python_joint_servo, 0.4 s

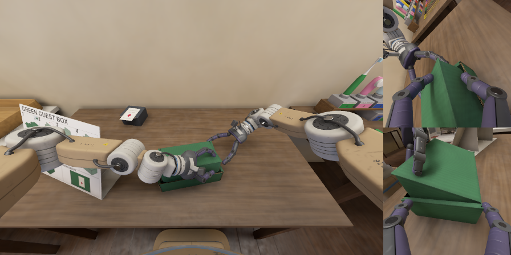R joints 82 15 -126 37 -16 82 144, 449 -113 84, -38 79 -48, 92 35 -16, 125, tips 0 -71 146, 0 71 147. L joints 74 22 -101 116 -16 -34 124, 362 -78 116, 34 -78 -53, -77 10 -63, 49, tips 0 33 146, 0 -32 147. Torso joints 465. Base. Head 0 44. Camera 107 0 558, 72 0 -70, 0 -100 0
right.servo_j([1.436, 0.266, -2.195, 0.647, -0.277, 1.435, 2.518])
right.gripper.move(0.125)
right.move_thumb(0.000, -0.071, 0.146)
right.move_index(0.000, 0.071, 0.147)
left.servo_j([1.284, 0.392, -1.755, 2.026, -0.271, -0.593, 2.164])
left.gripper.move(0.049)
left.move_thumb(0.000, 0.033, 0.146)
left.move_index(0.000, -0.032, 0.147)
torso.move(0.465)
base.move(0.000, 0.000, 0.000)
head.move(0.002, 0.768)

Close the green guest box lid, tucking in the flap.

right.servo_j([1.435, 0.267, -2.195, 0.648, -0.277, 1.434, 2.517])
right.gripper.move(0.124)
right.move_thumb(0.000, -0.071, 0.145)
right.move_index(0.000, 0.070, 0.147)
left.servo_j([1.207, 0.393, -1.726, 2.044, -0.265, -0.633, 2.402])
left.gripper.move(0.024)
left.move_thumb(0.000, 0.026, 0.145)
left.move_index(0.000, -0.017, 0.144)
